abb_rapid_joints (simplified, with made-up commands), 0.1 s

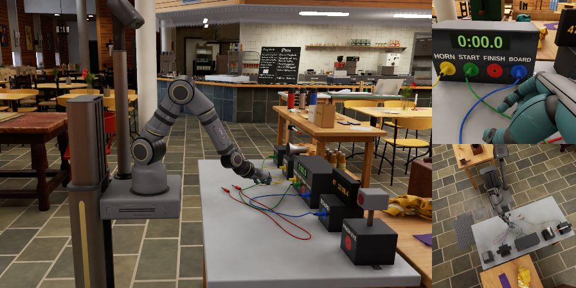R joints 29 25 23 130 -50 -28 75, 506 66 88, 20 66 -72, 96 -28 0, 15, tips 13 20 104, 13 59 105, 5 36 62. Torso joints 525. Base. Camera 208 -1354 588, 7 97 -23, 100 -7 2
MoveAbsJ [29.1,24.6,23.0,129.5,-49.7,-28.1,75.0], v10, fine, tool0;
g_MoveTo 15.3;
Set_thumb [12.6,19.8,104.4];
Set_index [13.0,59.0,105.2];
Set_middle [5.5,36.4,62.5];
Set_torso [525.1];
Set_base [0.0,0.0,0.0];

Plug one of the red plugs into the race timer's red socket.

MoveAbsJ [28.8,27.7,29.3,125.8,-79.8,-26.4,86.8], v300, fine, tool0;
g_MoveTo 15.2;
Set_thumb [12.6,19.2,104.5];
Set_index [12.7,59.0,105.3];
Set_middle [5.5,36.5,62.6];
Set_base [0.1,0.0,0.0];
